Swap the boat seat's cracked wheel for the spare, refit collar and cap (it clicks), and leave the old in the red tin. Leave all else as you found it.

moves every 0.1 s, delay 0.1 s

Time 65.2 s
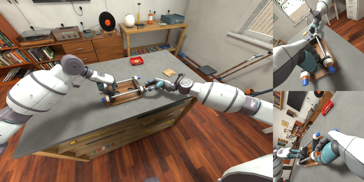C549 R515615356408511463468533589012t521539653i534572655m509571654e654581274 L456615345500600500406499465007t522457653i530430654m505428654e361593257

R498500499
hold
hold
Rt501505499i499496499m500499500 Lt504474490i500517494m501507498
R498500499t500499500i500499500m500499500 Lt506462482i499525488m501511495
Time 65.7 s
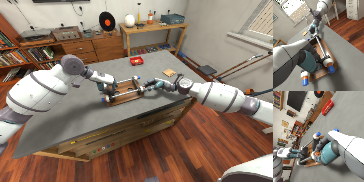C549 R514615356408511463468532589012t521539653i534572655m509571654e654581274 L456615345500600500406499465007t522457653i530430654m505428654e361593257

Ri500501500m500501500 Lt506461481i499526488m501511495
Lt506460481i497527487m501512495
Rt501500500i500502500m500502500
Ri500502500 Li499526488
Rt500496500i500507500m500506500
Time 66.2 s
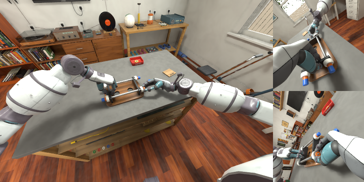C549 R514615356408511463468532589016t521537654i534573655m509573655e654581275 L456615345500600500406500465006t522456653i530431654m507429654e361593257

R500500500t500492499i500512499m500512499
R505500502t500490500i500516499m500513500
R510500504500500499500t500494500i500509500m500508500
R515499507501499498500t500499500i500502500
R516498509504498496500t500502500
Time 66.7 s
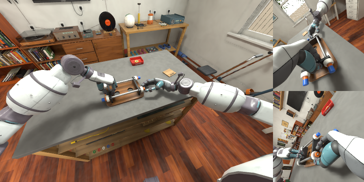C549 R517615357408512463468533589040t521527653i534589654m509586654e655580274 L456615345500600500406500465006t522456653i530430655m507429654e361593257

R512496510507497493500i500498500
R507495512509495489500t500501500
R503494512510494487500
R501494512511494486500
R501493511512494486500
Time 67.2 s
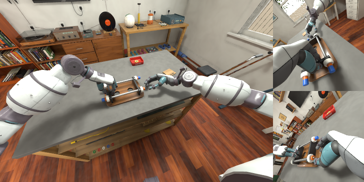C549 R522614363416536459466524591037t521529653i534587654m509587654e655573279 L456615345500600500406500465006t522456653i530430655m507429654e361593258

R501493512512494486500
R501495511512494486500
R500496511512494486500
R500496511512494486500e494491515
R500496511512493486500
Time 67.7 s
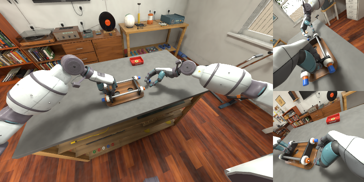C549 R523612369432562461461515591037t521529653i534587654m509587654e652569287 L456615345500600500406500465006t522456653i530430655m507429654e361593257

R500496510512493486500
R499497510512494485500
R499497510512494486500
R499497510511494486500
R499498510511494486500
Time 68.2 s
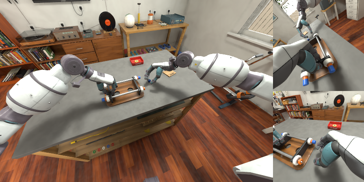C549 R524611374455584470453506588037t521529653i534587654m509587654e648567294 L456614345500600500406500465006t522456653i530430655m507429654e361593257

R499498510512494486500
R500498510512494486500
R499499509512493486500
R499501509512493486500
R499501509512494486500
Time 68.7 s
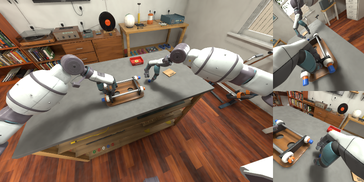C549 R524611380482597486444501583037t521529653i534587654m509587654e643566301 L456614345500600500406500465006t522456653i530430655m507429654e361593257

R499502509512494486500
R500503509511494487500
R499507507509495489500
R499510505507497492500e494500506
R500511502504498495500
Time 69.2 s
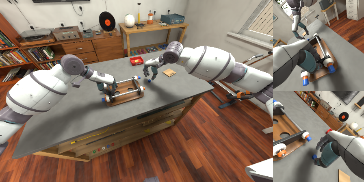C549 R525614386505600504436500577037t521529653i534587654m509587654e638566305 L456614345500600500406500465006t522456653i530430655m507429654e361593257

R501509501
hold
R500502500
hold
hold
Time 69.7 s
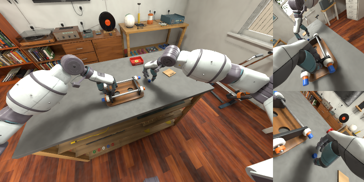C549 R525617386508599507435500576037t521529653i534587654m509587654e638567305 L456614345500600500406500465006t522456653i530430655m507429654e361593257

R500504500t500503500i500497500m500497500
R500509500t500505500i500496500m500496500
R500512500i500496500m500496500
R500512500t500504500i500496500m500496500
R500511499t500504500i500496500m500496500
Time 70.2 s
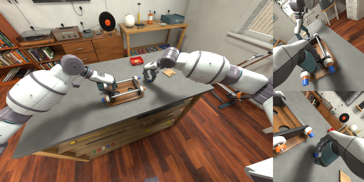C549 R525621386508599507435500576028t522534653i534583654m509582654e638569305 L456614345500600500406500465006t522456653i530430655m507429654e361593257

R500508499t500504500i500496500m500496500
Rt500504500i500496500m500496500
Rt500504500i500496500m500496500
Rt500504500i500495500m500495500
Rt499504500i500495500m500495500
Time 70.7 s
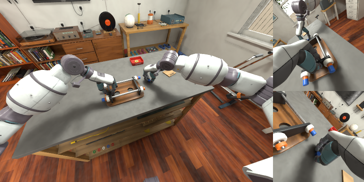C549 R525623386508599507435500576016t522540653i534576654m509576654e638569305 L456614345500600500406500465006t522456653i530430655m507429654e361593257

Rt499499500i500495500m500501500 Lt507461481m500513493
Rt500503499i500500499m500499499
Rt501508498i499499499m499497499
Rt501510498
Rt501508498i499497499m500496499
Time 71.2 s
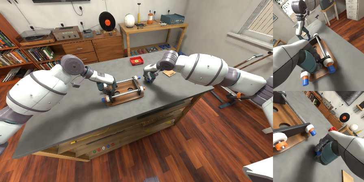C549 R525623386508599507435500576013t522542653i533574654m509575655e638569305 L456614345500600500406500465006t522456652i530430655m506429654e361593257

R500497500i500496499
R500493500499500501500
R501489499497502503500
R502488497495503506500
R502490494492504510500
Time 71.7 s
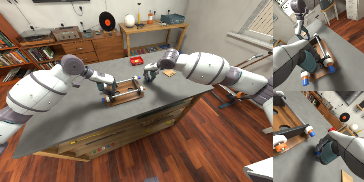C549 R525619385503600503437500578012t522542653i534574654m509575655e639568304 L456614345500600500406500465006t522456652i530430655m506429654e361593257

R503494492489506513500
R503495492488507514500
R503496492488506514500t501508498i499496499m499495498
R503497491488506514500
R503497491488506515500
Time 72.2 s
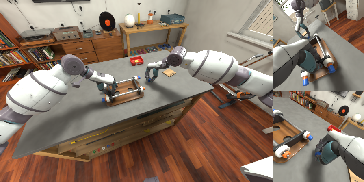C549 R526617380481597485445502583012t522542653i534574655m509574655e645567298 L456614345500600500406500465006t522456652i530430655m506429654e361593257

R503498491488507515500
R504498491488507514500t501510498i499496499m500495498
R503500490488506514500t500507498i499497499m500496498
R503500491488506514500
R502500491488506515500t500508498i499496499
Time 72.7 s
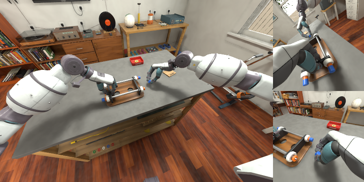C549 R526615374451581468455508589012t522541653i533574655m509574654e650567291 L456614345500600500406500465006t522456652i530430655m506429654e361593257

R503500490488507515500
R503501490488507514500t501509497m500495498
R502501490488506514500t501510497i499495498e508500487
R502501490488506514500
R502501490488506515500
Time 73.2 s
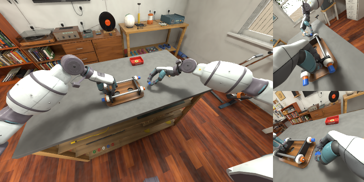C549 R526614369428557460462517591012t522542653i533573654m509574654e654568283 L456614345500600500406500465006t522456652i530430655m506429654e361593257

R502503489488506515500t500509498i500496499
R502504489487507514500t500508498m500496498
R502504489487507514500t500507498i500497499
R501504489488506514500i499497499
R499504489490505513500t500508498
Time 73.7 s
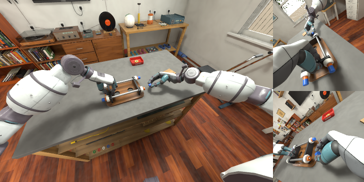C549 R527614363413530460467527591012t522542653i534573654m509574654e657572276 L456615345500600500406500465006t522456652i530430655m506429654e361593257

R496503490491505511500
R491502491494503508500t501509498i499496499e498517491
R488501492497501504500e496515495
R488501494498501502500m500495498
R491500497t500509497
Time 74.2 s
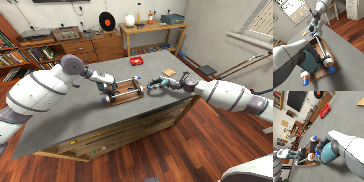C549 R523615359408512462468532589012t522542653i533573655m509574654e656579272 L456614345500600500406500465006t522456652i530430655m506429654e361593257

hold
hold
R500500500
hold
hold
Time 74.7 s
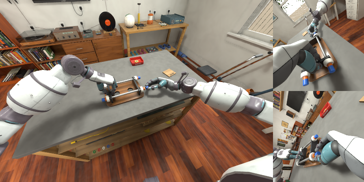C549 R521615358408511463468533589012t522542653i533573655m509574654e656580272 L456615345500600500406500465006t522456652i530430655m506429654e361593257

R499500499
R497500499
R496500498
R496500498
R496500498
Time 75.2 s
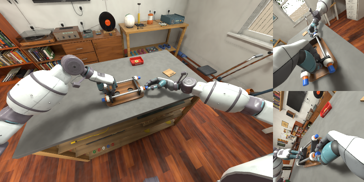C549 R520615357408511463468533589012t522542653i533573655m509574654e656580272 L456615345500600500406500465006t522456652i530430655m506429654e361593257

R495500499
R495500499
R495500498
R495500498
R496500498t500507498i500497499m499496499
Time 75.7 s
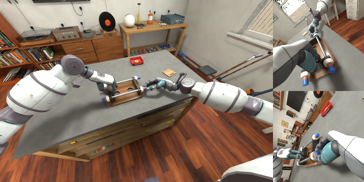C549 R518615357408511463468533589012t522542653i533573655m509574654e655580273 L456615345500600500406500465006t522456652i530430655m506429654e361593257

R497500499
R500500500t501509498i499496499m500495499
hold
hold
hold
